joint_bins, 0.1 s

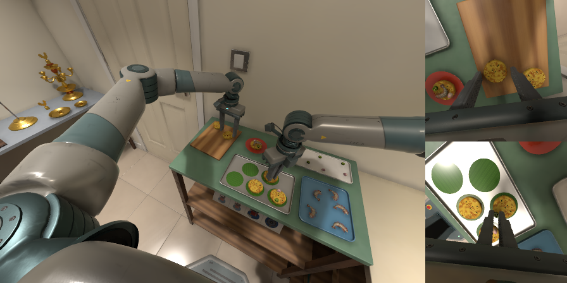R joints 94 23 -105 112 -92 76 -136, 524 -48 48, 0 0 -100, 71 -71 0, 11. L joints 91 30 -100 79 92 -80 -146, 708 202 48, 0 0 -100, 25 97 0, 67. Torso joints 702. Base. Camera 131 34 579, 64 29 -71, 41 -91 0

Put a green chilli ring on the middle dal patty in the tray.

128 128 128 128 128 128 128 22 128 128 128 128 128 128 128 133 128 128 128 128
